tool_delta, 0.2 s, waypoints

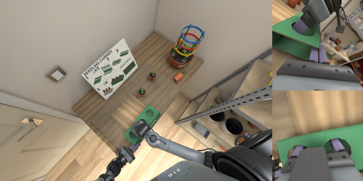R -2 921 70, -21 96 18, 66 0 75, 77. L 13 896 -45, 71 25 66, 68 -46 -57, 7. Base. Head -28 69. Camera 959, 0 93 36, 100 0 0

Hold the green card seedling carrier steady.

R498500505500500500500 L496492502507500528494 B500500500 E501498
